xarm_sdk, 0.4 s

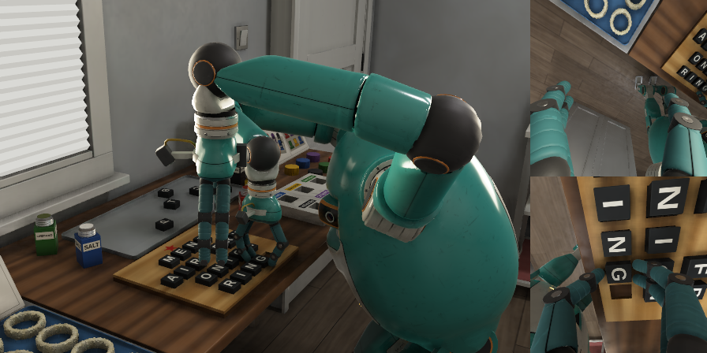R 306 44 36, 0 1 -100, 86 -51 0, 39, tips 0 -29 145, 12 27 146, -12 28 146. L 372 403 258, 0 0 -100, 0 -100 0, 126, tips 0 75 145, 12 -74 147, -12 -74 147. Base. Camera 310 1167 606, -1 -95 -32, -100 0 2
right.set_servo_cartesian([306.4, 44.4, 35.7, -179.8, -0.3, 59.4])
right.set_gripper_position(263)
right.move_thumb(0.0, -28.8, 145.3)
right.move_index(11.5, 27.0, 146.1)
right.move_middle(-11.5, 27.6, 146.0)
left.set_servo_cartesian([371.6, 402.6, 257.6, 179.9, 0.0, 0.0])
left.set_gripper_position(850)
left.move_thumb(0.0, 75.1, 145.4)
left.move_index(11.5, -74.1, 146.5)
left.move_middle(-11.5, -74.1, 146.5)
base.move(0.0, 0.0, 0.0)

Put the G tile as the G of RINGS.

right.set_servo_cartesian([308.1, 40.5, 56.0, -179.8, -0.3, 59.6])
right.set_gripper_position(281)
right.move_thumb(0.0, -28.9, 145.2)
right.move_index(11.5, 29.1, 146.7)
right.move_middle(-11.5, 29.7, 146.6)
left.set_servo_cartesian([371.8, 402.5, 257.6, 179.9, 0.0, 0.0])
base.move(0.2, 0.1, 0.0)
